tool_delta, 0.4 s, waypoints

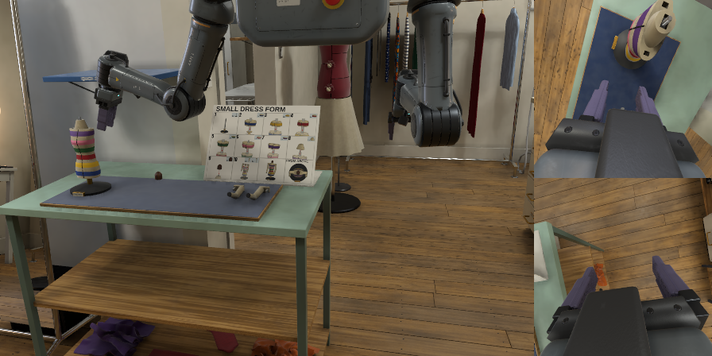R 443 330 1472, 14 87 48, 96 0 -28, 94. L -548 273 1534, -30 95 5, 10 -2 100, 48. Base. Camera 1327, -1 30 95, 100 4 0

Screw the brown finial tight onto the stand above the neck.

R500500500500500500500 L384499555507465463504
